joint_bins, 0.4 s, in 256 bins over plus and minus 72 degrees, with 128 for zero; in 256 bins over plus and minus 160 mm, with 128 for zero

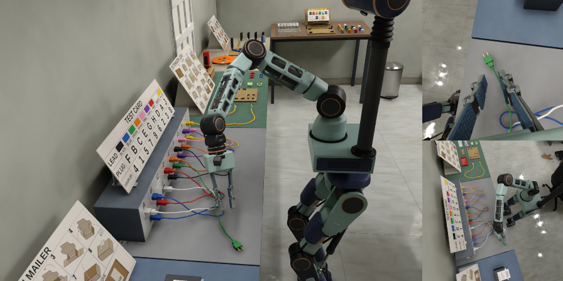R joints 11 57 61 101 -35 44 -55, 413 368 145, -17 37 -91, 92 40 0, 27. Torso joints 388. Base. Camera 260 1380 968, 16 -86 -48, -99 -15 -7

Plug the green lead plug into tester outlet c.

112 143 122 117 121 129 115 50 128 128 128 128
